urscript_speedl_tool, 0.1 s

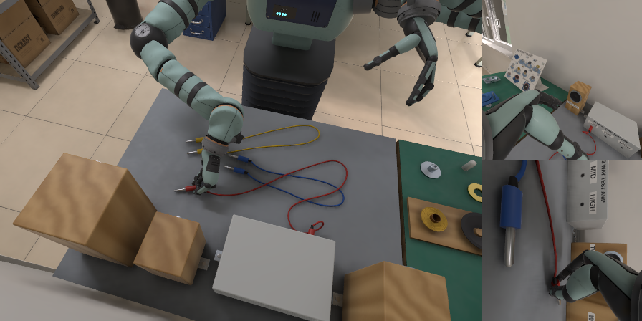R -99 622 286, -60 79 -10, 16 0 -99, 3, tips 12 27 105, 13 50 107, 5 36 62. L 287 333 371, -63 62 -47, -66 -11 74, 81, tips 13 10 103, 18 -89 104, 3 -89 105. Base. Camera 635, 2 86 51, 100 -3 0

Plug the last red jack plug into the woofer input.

speedl(in_tool([-0.108, 0.019, -0.103, -0.17, 0.00, -0.21]), a=5) # right
rq_move(255) # right
set_thumb([0.009, 0.063, -0.027]) # right
set_index([0.012, -0.055, -0.020]) # right
set_middle([0.004, 0.000, -0.023]) # right
speedl(in_tool([0.000, 0.000, 0.000, 0.00, 0.00, 0.00]), a=5) # left
rq_move(0) # left
set_thumb([0.000, 0.000, 0.000]) # left
set_index([0.000, 0.000, 0.000]) # left
set_middle([0.000, 0.000, 0.000]) # left
set_base([0.000, 0.000, 0.00])
